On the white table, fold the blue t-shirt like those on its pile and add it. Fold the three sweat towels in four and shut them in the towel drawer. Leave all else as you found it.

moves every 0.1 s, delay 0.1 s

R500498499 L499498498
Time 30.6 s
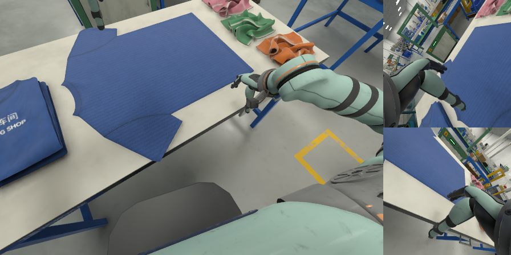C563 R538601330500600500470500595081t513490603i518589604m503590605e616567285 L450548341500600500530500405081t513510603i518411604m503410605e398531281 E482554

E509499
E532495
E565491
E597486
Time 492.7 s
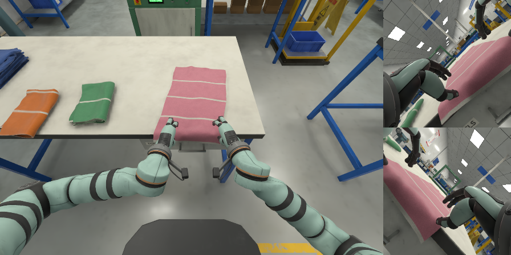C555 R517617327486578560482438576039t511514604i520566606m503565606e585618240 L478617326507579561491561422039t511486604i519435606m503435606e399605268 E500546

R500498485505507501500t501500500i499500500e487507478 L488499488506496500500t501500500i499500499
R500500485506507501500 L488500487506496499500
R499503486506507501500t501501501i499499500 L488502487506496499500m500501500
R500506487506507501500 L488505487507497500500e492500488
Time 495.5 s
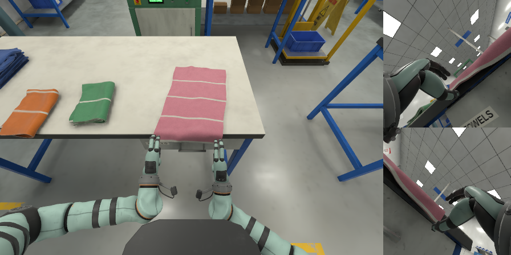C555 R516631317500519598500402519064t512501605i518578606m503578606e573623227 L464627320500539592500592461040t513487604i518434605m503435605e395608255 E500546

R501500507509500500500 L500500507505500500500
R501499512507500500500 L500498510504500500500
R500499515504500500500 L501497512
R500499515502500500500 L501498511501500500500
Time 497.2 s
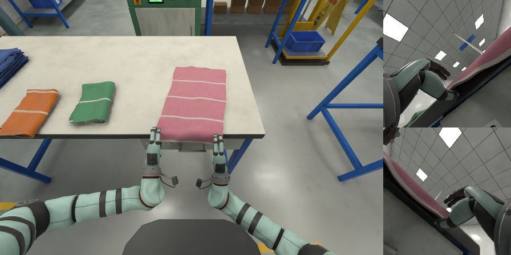C555 R516629324500504600500400504044t512510605i518567606m503566606e570623235 L464625328500531595500595469040t513487604i518434605m503435605e397608259 E500546

R500495493t500501500i500499500m500500499 L500496499
R501494494t500503500i500497500m500498500 L500496498
R501493495t500501500i500502500m500501500 L500496498
R501493495t500501500i500501500 L501496499
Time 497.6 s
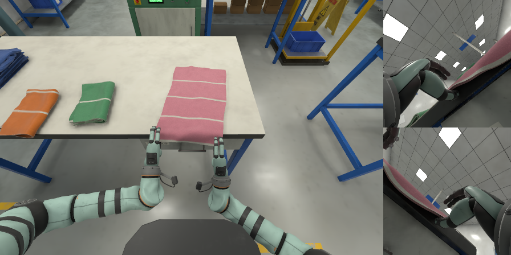C555 R516627321500504600500400504039t513513605i518564605m503565605e571623233 L464624328500531595501595469040t513487604i518434605m503435605e396608259 E500546

R501492496i500502500 L501496499
R501492497 L500496499
R501493498 L500497499
R500495498 L500497499
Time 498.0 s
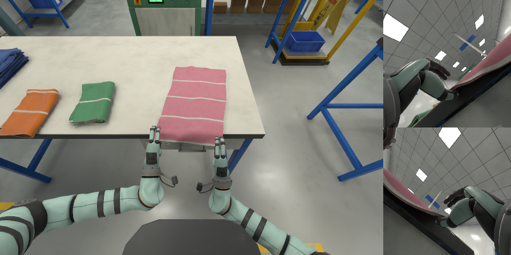C555 R517625320500504600500400504040t513513605i518565605m503566605e572623232 L464623327500531595500595469040t513487604i518434605m503435605e396608259 E500546

R500497499
hold
L500499499
Rt500503500i500497500m500497500 Lt500497500i500502500m500503500
R501500500t500505500i500495500m500495500 L500500499t500495500i500505500m500505500
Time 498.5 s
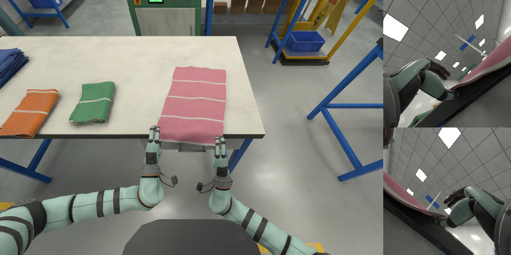C555 R517624320500504600500400504040t513513605i518565605m503566605e573623232 L464623327500531595500595469040t513487604i518434605m503435605e396608259 E500546

R501501501t500505500i500495500 L500501500m500505500
R500501501t500505500i500495500m500495500 L501501500t500496500i500504500m500505500
R500501501t500505500i500495500m500495500 L501501500t500497500i500504500m500505500
R501501502i500495500m500495500 L500501500t500497500i500504500m500505500
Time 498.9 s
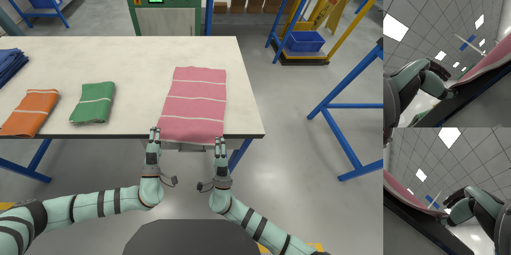C555 R517625320500504600500400504030t513518605i518560605m503561605e573623232 L464623328500531595500595469030t513482604i517439605m503440605e396608259 E500546

Rt500505500i500495500m500495500 L500501500t500496500i500504500m500505500
R500501500t500505500i500495500m500495500 L500501499i500504500m500505500
R500502499t500505500i500495500m500495500 L500501498t500496500i500504500m500505500
R500502499t500505500i500495500m500495500 L500502498t500496500i500504500m500506500
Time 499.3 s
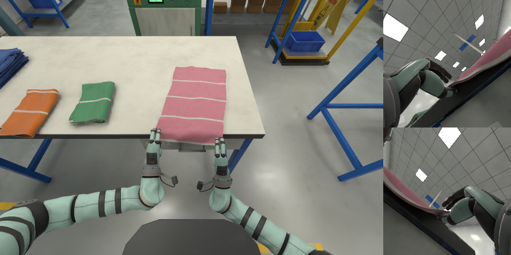C555 R517626321500504600500400504019t513523605i518554605m503555605e572623233 L464625328500531595500595469022t513479604i517444605m503446605e397608258 E500546

R500502499t500505500i500494500m500495500 L501502498t500496500i500504500m500506500
R500501499t500505500i500494500m500495500 L501501498t500496500i500504500m500506499
R500501499t499505500i500494500m500495500 L500501498t500496500i500504500m500506499
R500502499t499505500i500494500m500495500 L500502498t500496500i500504500m500506499
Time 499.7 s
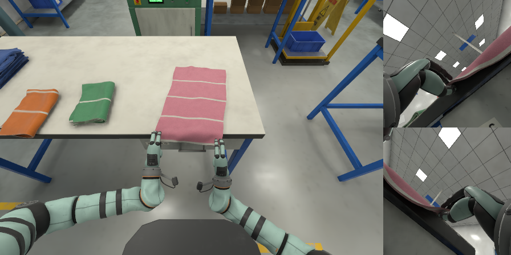C555 R517627321500504600500400504007t513529605i518548606m503549605e572623233 L464626327500531595501595469012t513475604i517448605m503452606e397609258 E500546

Rt500506500i500494499m500495500 Lt500496500i500504500e501499503
R501500500t500507499i500493498m500495500 L500501499t500496500i500505500m500502499
Rt500509499i500493498m500494500 Lt500496500i500505500
Rt500506498i499496499m500497499 Lt500495500i500506500
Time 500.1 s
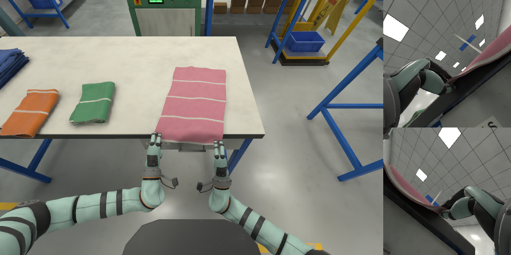C555 R517628321500504600500400504001t513531606i518545606m503544606e571623233 L464627327500531595500595469006t513471604i518452606m503452607e397609259 E500546

Rt501514496i498492497m501496498 L499500500500500500500t500495500i500503499
Rt502521493i498487495m501493496 Lt500494499i500503498
Rt503526490i498484493m501492495 Lt500493499i500503498
Lt500493499
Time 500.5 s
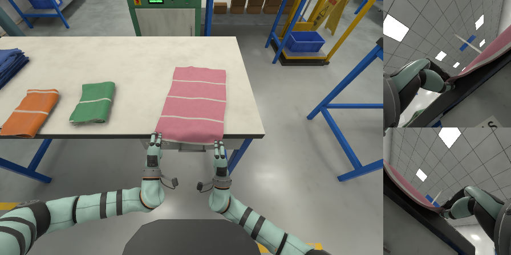C555 R517628321500504600500400504000t512531606i518544606m503543606e571623234 L464627327500531595500595469005t513468605i518451607m503451607e397609259 E500546

Rm501492496 L500500500
Lt500494499
Lt500495498i499508498m501506498
Lt501488496i499513496m501508497
Lt502482492i499517494m501510496
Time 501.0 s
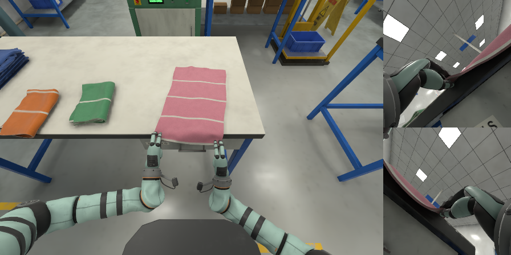C555 R517628321500504600500400504000t512532606i519543606m504543606e571623233 L464627327500531595500595469002t513464605i518449607m503451607e397609259 E500546

Li499517493m501510495
hold
Lt500483492
hold
Le500498505
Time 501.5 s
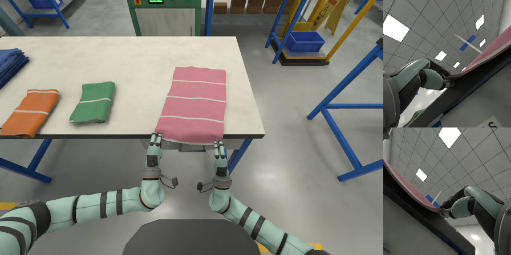C555 R517628321500504600500400504000t512532606i519543606m504543606e571623234 L464626327500530595501595470000t515462604i520450607m504453606e397609259 E500546

Le500493515
Le500489521
Re503499506 Le501489520
Re512495521 L500501500
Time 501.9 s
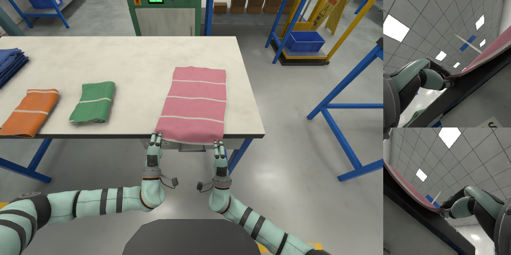C555 R517628321500504600500400504000t512532606i519543606m504543606e571623233 L464626327500530595501595470000t515462604i520450607m504453606e397606264 E500546

R499498499e518491535
Re517488540
R500499500e512486541
Re507485541
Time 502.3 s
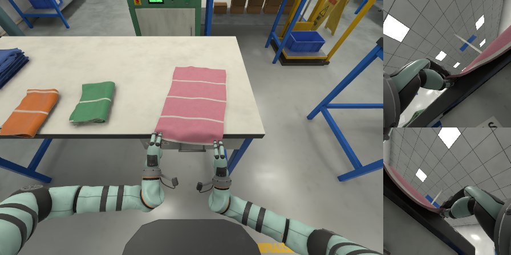C555 R517628321500504600500400504000t512532606i519543606m504543606e578619246 L464626327500530595501595470000t515462604i520450607m504453606e397605267 E500546

Re503484539
Re499484537
Re496485534
R500496501498500500500e498488525 L500499500498500501500
